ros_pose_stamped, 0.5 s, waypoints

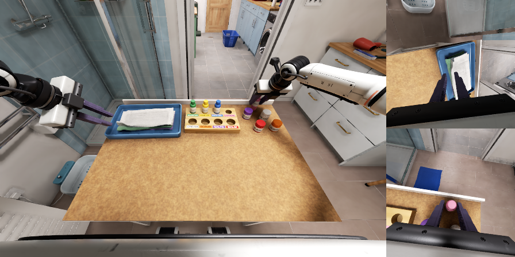R 686 -330 49, 46 0 -89, 0 -100 0, 40. L 479 314 132, 43 -21 -88, 90 2 43, 24. Base. Head 0 50. Camera 147 0 474, 64 0 -76, 0 -100 0
right_pose: {position: {x: 0.6859, y: -0.3296, z: 0.0495}, orientation: {x: 0.971, y: 0.003, z: 0.238, w: 0.000}}
right_gripper: {position: 0.0397}
left_pose: {position: {x: 0.4793, y: 0.3141, z: 0.1325}, orientation: {x: 0.695, y: 0.676, z: 0.081, w: 0.233}}
left_gripper: {position: 0.0239}
base: {forward: 0.0000, left: 0.0000, turn_left: 0.000}
head: {pan: -0.002, tilt: 0.871}

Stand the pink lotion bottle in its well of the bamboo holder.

right_pose: {position: {x: 0.6859, y: -0.3295, z: 0.0495}, orientation: {x: 0.971, y: 0.002, z: 0.239, w: 0.000}}
right_gripper: {position: 0.0230}
left_pose: {position: {x: 0.4795, y: 0.3142, z: 0.1322}, orientation: {x: 0.695, y: 0.676, z: 0.081, w: 0.233}}
base: {forward: -0.0002, left: 0.0000, turn_left: 0.000}
